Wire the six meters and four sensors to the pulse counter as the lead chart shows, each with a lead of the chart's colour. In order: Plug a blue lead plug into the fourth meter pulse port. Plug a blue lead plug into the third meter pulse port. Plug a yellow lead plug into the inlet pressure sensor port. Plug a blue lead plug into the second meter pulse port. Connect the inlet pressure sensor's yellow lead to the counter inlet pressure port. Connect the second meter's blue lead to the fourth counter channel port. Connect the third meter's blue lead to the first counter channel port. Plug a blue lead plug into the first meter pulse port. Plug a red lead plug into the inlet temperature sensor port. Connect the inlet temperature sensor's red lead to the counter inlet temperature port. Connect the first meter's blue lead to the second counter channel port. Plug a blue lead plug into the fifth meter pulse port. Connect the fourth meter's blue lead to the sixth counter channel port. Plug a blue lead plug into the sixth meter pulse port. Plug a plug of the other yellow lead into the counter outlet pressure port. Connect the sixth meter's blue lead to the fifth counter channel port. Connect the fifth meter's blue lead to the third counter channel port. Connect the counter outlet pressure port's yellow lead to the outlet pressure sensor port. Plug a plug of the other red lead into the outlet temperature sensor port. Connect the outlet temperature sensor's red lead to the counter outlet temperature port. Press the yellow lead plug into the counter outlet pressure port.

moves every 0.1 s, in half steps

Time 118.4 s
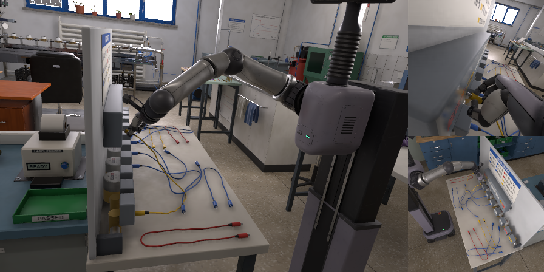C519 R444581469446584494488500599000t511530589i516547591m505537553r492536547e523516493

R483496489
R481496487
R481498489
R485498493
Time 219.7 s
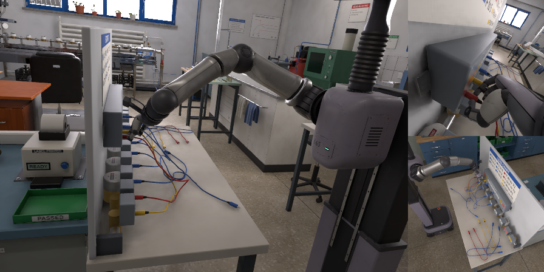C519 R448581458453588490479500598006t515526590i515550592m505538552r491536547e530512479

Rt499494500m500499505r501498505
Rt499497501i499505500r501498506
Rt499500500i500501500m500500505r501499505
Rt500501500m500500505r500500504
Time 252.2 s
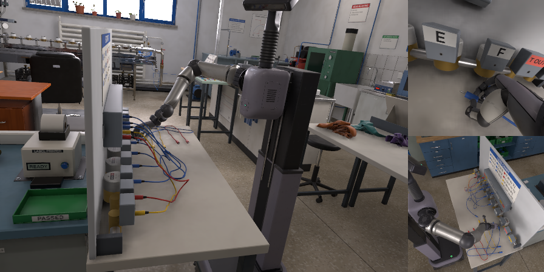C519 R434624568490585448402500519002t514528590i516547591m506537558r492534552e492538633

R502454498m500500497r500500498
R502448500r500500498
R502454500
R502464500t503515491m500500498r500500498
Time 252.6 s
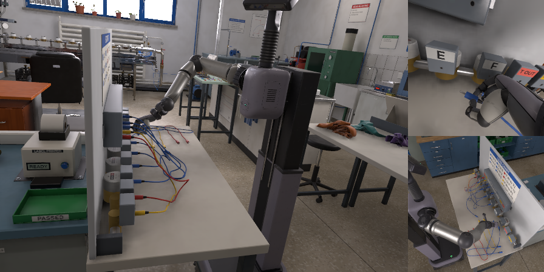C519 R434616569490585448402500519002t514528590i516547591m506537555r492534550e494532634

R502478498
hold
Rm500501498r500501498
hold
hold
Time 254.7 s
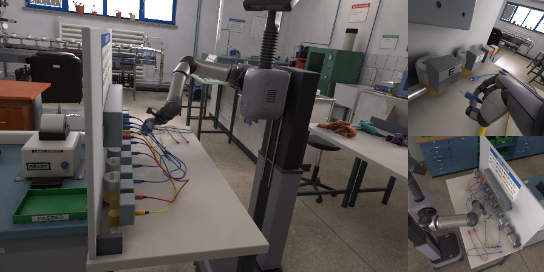C519 R441611553456587480459500591002t514528590i516547591m506538552r491536547e483533601

R497496480502544498500t503516491i503484489
R493496484502540498500
R493498490502526500500
R496498496500514500500
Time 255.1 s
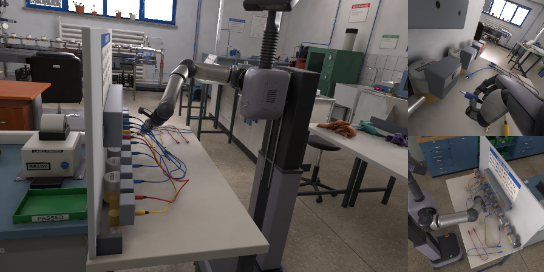C519 R440611551454588491480500598002t514528590i516547591m506538552r491536547e483537592

hold
R500498500
hold
hold
hold
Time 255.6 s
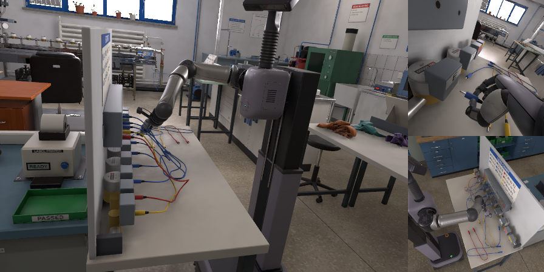C519 R439611551453588493484500599002t514528590i516547591m506538552r491536547e483537592

R492498499
R484498497500498502500
R480498495
R479498493
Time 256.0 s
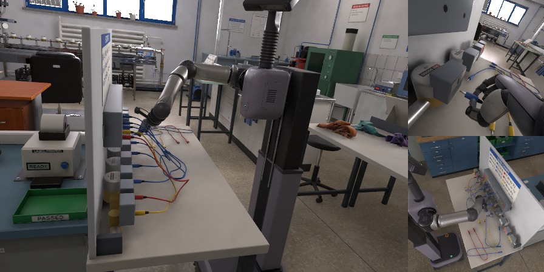C519 R436611550453588492483500599002t514528590i516547591m506538552r491536547e483537591

R481498493
R483498493
R490496497
hold
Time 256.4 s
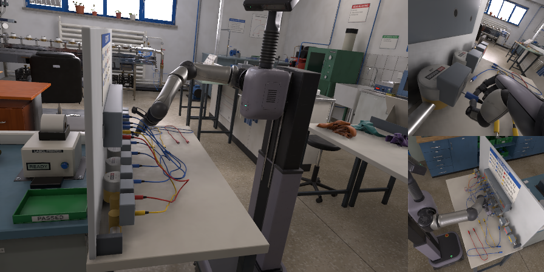C519 R434611550453588492483500599002t514528590i516547591m506538552r491536547e484538589

R496498498
hold
hold
R494498494t505518490i504482487
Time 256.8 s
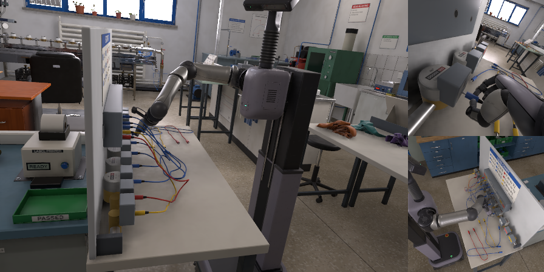C519 R433611550453588492483500599002t514529590i516547591m506538552r491536547e484538589

R489498493t505521486i505480483
R485498491t505522486i505479483
R483498491t505524485i505478482
R481498491i506478482
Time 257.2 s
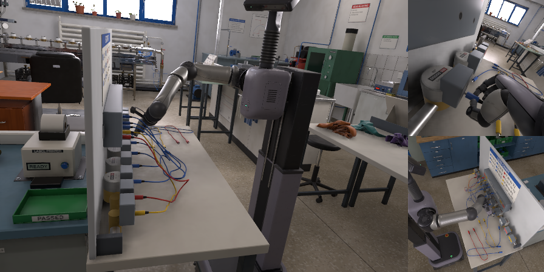C519 R432611549453588493483499599002t513529590i515547591m506538552r491536547e484539588

R479500489
R479500489
R479500489t506523484
hold
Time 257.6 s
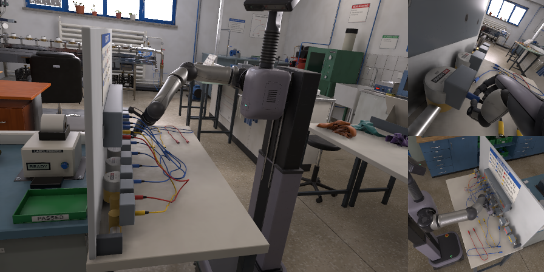C519 R431611549453588493484499599001t512530590i515548592m506538552r491536547e484539587

hold
R494498496
R500498500
R504500502
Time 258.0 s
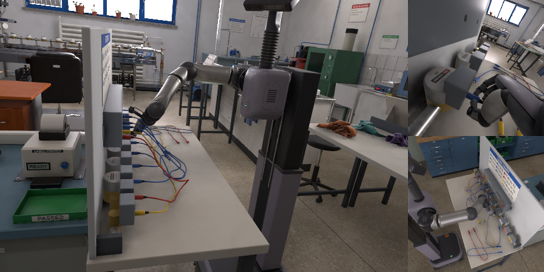C519 R431611549453588492483500599001t512529590i515548592m506538552r491536547e484539588

R508500501
hold
R506498502t504522485i505478483r500501499
Rt503518488i504482487
Rt504520486i505480485
Rt504522484i505478482
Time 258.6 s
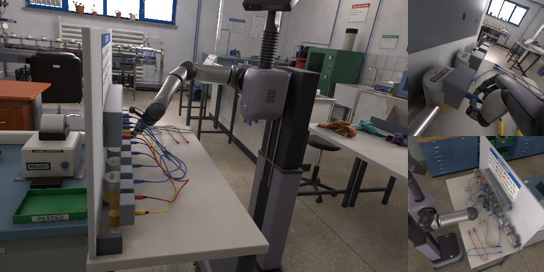C519 R431611549453588492483500599001t514529590i515547592m506538552r491537546e484538589

R504498500t503519488i504482487
R502498500t501507497i501493497
Rt500499500i500501500
R502498500t500498500i500502500
R502496500t500497500i500503500
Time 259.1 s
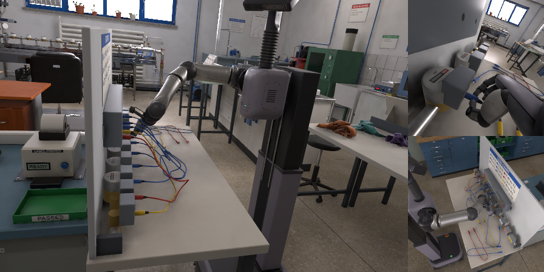C519 R431611549453588492483500599003t513528591i515548592m506538552r491537546e484538589

R506490500t500496500i499504500
R512480501500502500500t500492500i499509499m500499504r500499504
R528462502500510500500t501496499i499507499m500498506r501497505
R548448499500522502500t501498500m500499507r500499505
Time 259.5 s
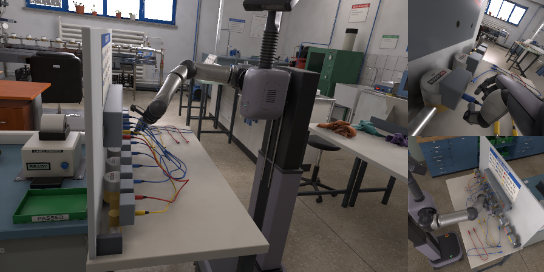C519 R433608549453588493485500599013t513521591i514556592m506537556r491535549e484536590

R568452491500534502500i500501500m500500506r500499505e504482494
R583462480500540502500t500501500r500499504e506484474
R596476471500544502500e511478453
R604482467500546504500m499500501e517466435
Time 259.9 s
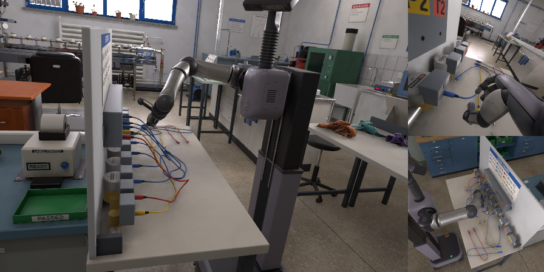C519 R444601548451587502504500600013t514522591i514557592m506537561r491534554e485533586

R608486464502548504500r500500501e525462426
R608488466502548502500e533456424
R606490466502548502500m500500501e537460425
R598496469502548502500e533476433
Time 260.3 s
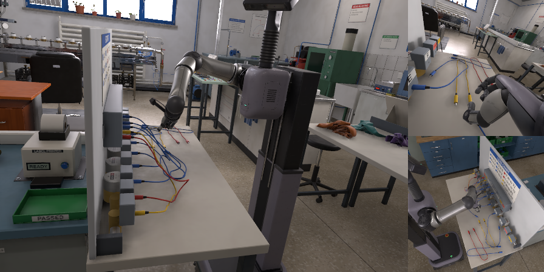C519 R465598542452586518535500594013t514522590i514557592m505537562r491534555e490525573

R580522472502548502500e524510442
R557552480502546502500
R531582488500544502500
R514592493500540502500
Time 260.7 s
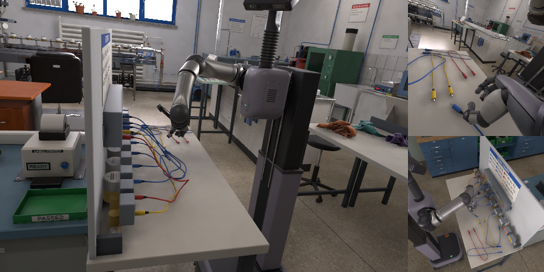C519 R476604538457585531558499582012t514522590i514557592m505537562r491534555e493530564

R506576498500528502500
R504550500
hold
R502508500
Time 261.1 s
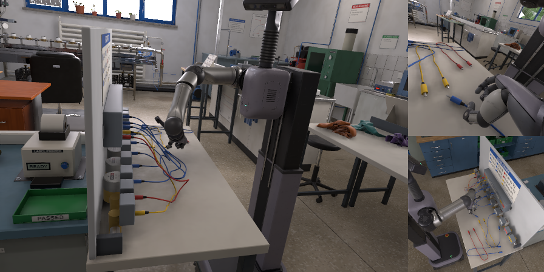C519 R477617538462585537570500572012t514522590i514557592m505537562r491534555e493540562

hold
hold
hold
R495506508500496498500
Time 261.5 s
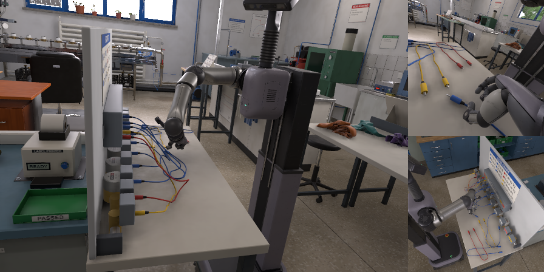C519 R477617538462585537570500572012t514522590i514557592m505537562r491534555e493540562

R487516517500492498500
R480528525500492498500
R476534528500492500500
R477534522
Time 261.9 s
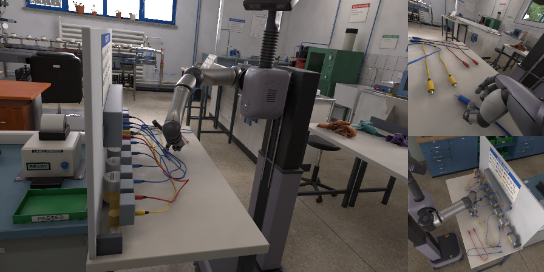C519 R474621542461585535566499575012t514522590i514557592m505537562r491534555e492542563

R485530515t500504500i500496500
R493522509i500495500
R498516504
Rt501502500i501495500
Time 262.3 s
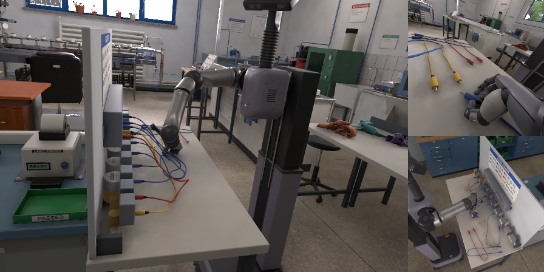C519 R472626544461585535566499575007t514526590i515553592m505537562r491534555e492545564

Ri501495500
Rt500502500i500495500
R502500500t500502500i501495500
Rt500498500i500499500
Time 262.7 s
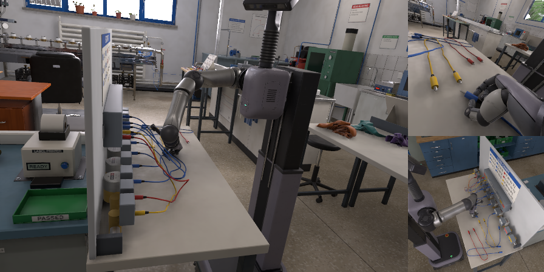C519 R472627544461585535566499575003t515527591i515549592m505537562r491534555e492545564

Rt500504497i501494496m500500499r500500499
R500494500t501511494i502489493m500500497r500500497
R500488500t502516491i503486490
R500476500i503487492m500500497
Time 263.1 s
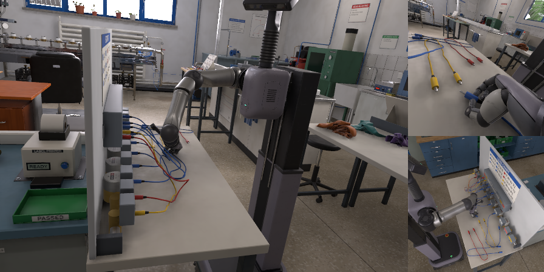C519 R472626544461585535566499576002t515528589i516547591m505537560r491534553e492545564

R502464500t502516492i503486491m500500497r500500498
R502454500r500500498
R502448500i503485491m500500497r500500498
R502454500r500500498
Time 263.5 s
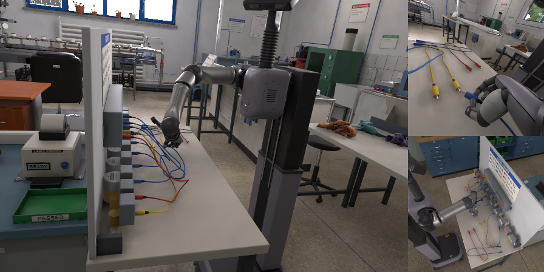C519 R472619544460585535566500576002t515528590i516547591m505537557r491534551e491539565

R502464500
R502478500i503485490m500500498r500501498
hold
hold
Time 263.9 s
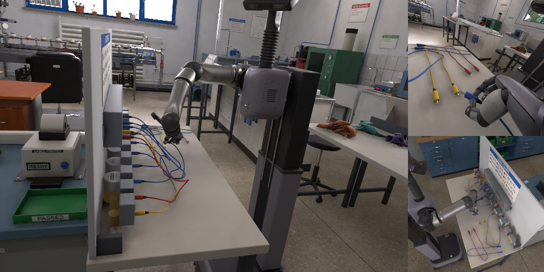C519 R472614544461585535566499576002t515528590i516547592m505537554r491535549e491536566

Rm500501498r500501499
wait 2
R502492500
R500484500500498500500t502516490i503485489r500501499
R496466498498490500500
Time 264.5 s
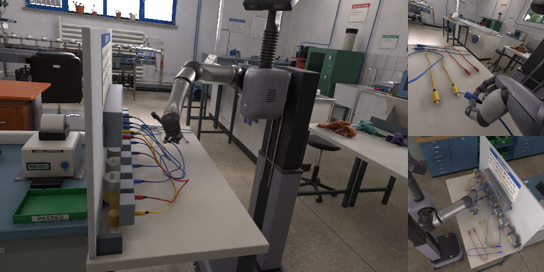C519 R472613544460585535565499576002t515528590i516547592m505538553r491536548e491535567

R490450499498480498500
R475440494498468498500
R459440491500462498500
R443442488500458498500
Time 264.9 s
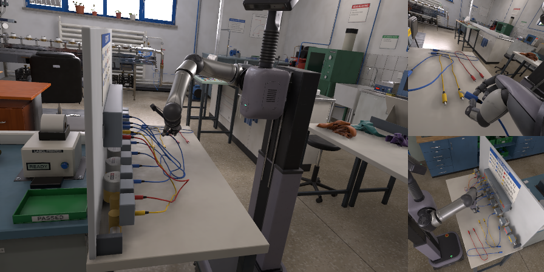C519 R469605543457586528554500584002t515528590i516547592m505538553r491536547e491528569

R433442485500456498500
R429440483498456498500
R429438483498456498500
R427438483500456498500
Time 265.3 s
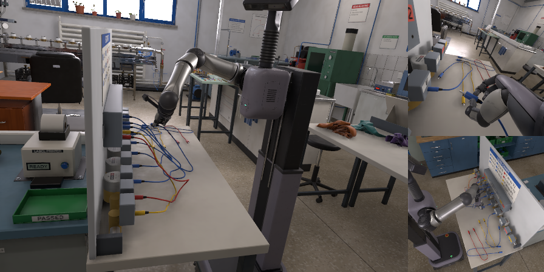C519 R455594539452587513527500596002t515528590i516547592m505538553r491536547e492521571

R429440483500456498500
R433446485500456498500
R439450486500456500500
R449464490500460500500
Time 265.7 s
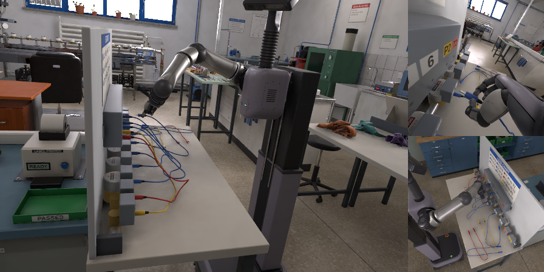C519 R442584536452588500500500600002t515528590i516547592m505538553r491536547e492516573

R459476491500464500500
R474488494500476498500
R484494495
R494496496498496500500
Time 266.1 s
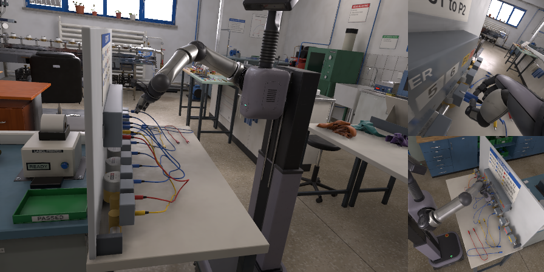C519 R436581535453588492483500599002t515528590i516547592m505538553r491536547e492515576

hold
hold
R502498500
hold
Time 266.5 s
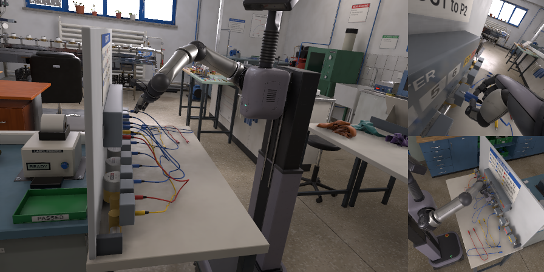C519 R435581534453588491483501598002t515528590i516547592m505538553r491536547e492515576

hold
R494498496500498502500
R486496495500496506500
R481496493
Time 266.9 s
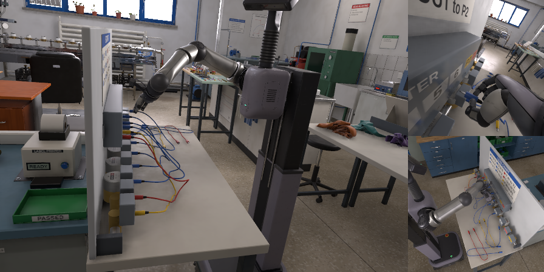C519 R435581534453588491482501598002t515528590i516547592m505538553r491536547e492515576

R479498493
R482498495
R484498495
R490498497
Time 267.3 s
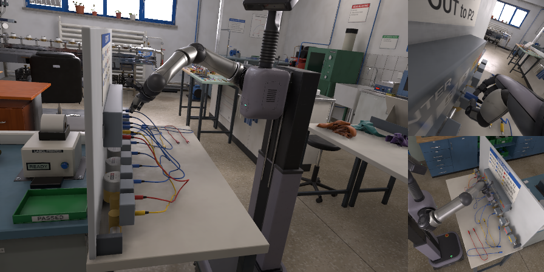C519 R431581533451587491481500598002t515528590i516547592m505538553r491536547e492517574

hold
hold
hold
R494500494t504521487i504480484
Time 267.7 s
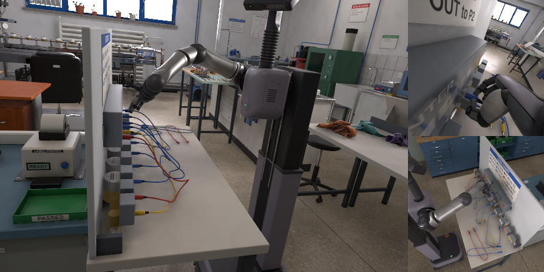C519 R430581533451587491481500598002t514528590i516547592m505538553r491536547e492517574

R489500493t505522486i505479483
R485500493t505524485i505477482
R485500493t505524484
R481498491
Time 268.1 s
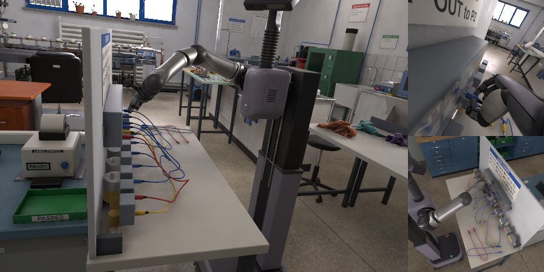C519 R429581533451587491481500598001t514529590i515548592m505538553r491536547e492519573

R479500491
R479500491
R479500491
R481502491
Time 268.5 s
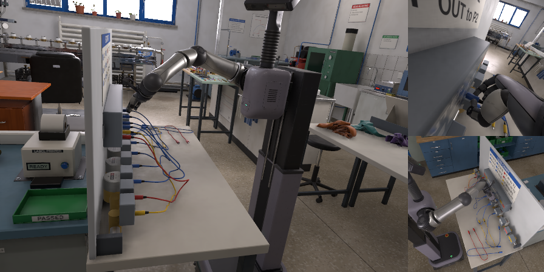C519 R427580532451587491481500598001t513530590i515548592m505538553r491536547e492520572

hold
R494500496
R502500500
R506500502
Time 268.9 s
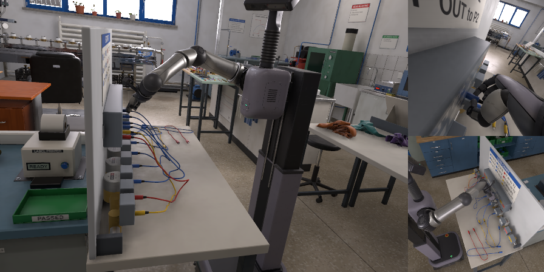C519 R427581532451587491481500598001t513529590i515548592m505538553r491536547e492519572

R508500503
hold
Rt504523483
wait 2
Rt502513493i503487492
R502498500t501500500i500499500
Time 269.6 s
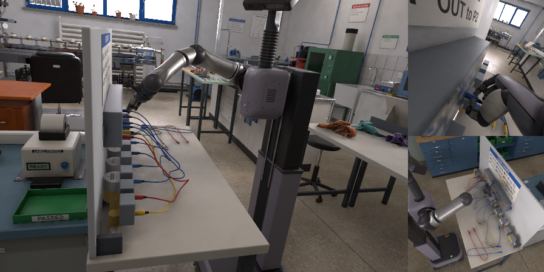C519 R428581533451587490481500598001t514529591i515547593m505538553r491536547e492518573

Rt500498500i500501500
R502496500t500497500i500503500
R506492502t500497499i500504499
R514482503500498500500t500493499i499509499m500499502r500499502
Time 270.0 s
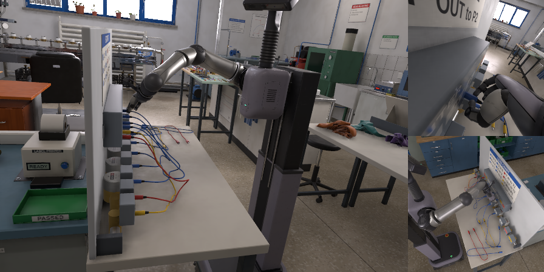C519 R428580533451587491481500598006t514526591i515550593m505538553r491536547e492518573

R533462508500492500500t500494500m500499506r500499504
R549444515502482498500t500497500m500498506r500499504
R562438522502472498500i500501500m500499506r500499505
R570450525502462496500t500501500m500500504r500499504
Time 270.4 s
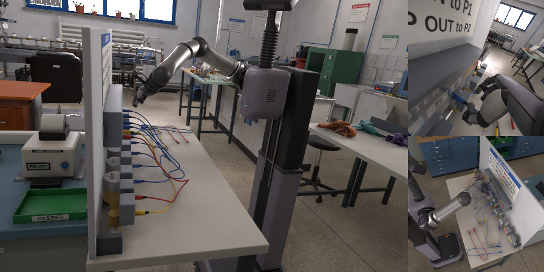C519 R434574534452587488474500597014t514521590i514558592m505536558r491535551e494508581

R570484529502456496500m500501503r500499504
R568516531502454496500
R567544533502454496500
R567556533502454496500m500500501
